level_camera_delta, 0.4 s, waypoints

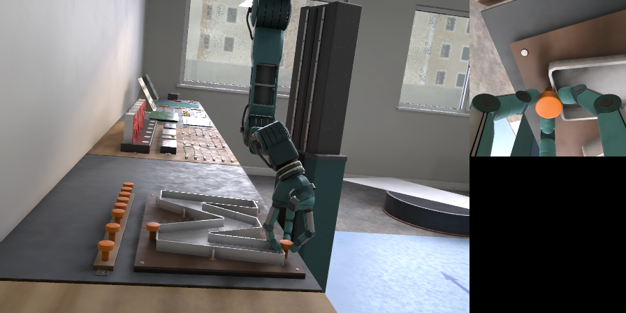R 159 375 979, -1 100 0, -79 0 61, 24, tips 0 -19 151, 19 11 151, -17 10 151. Base. Camera 422, 2 19 98, 99 -11 0

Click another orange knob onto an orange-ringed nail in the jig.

R499511501501500501509t500536475i458476461m543475459 B500500500
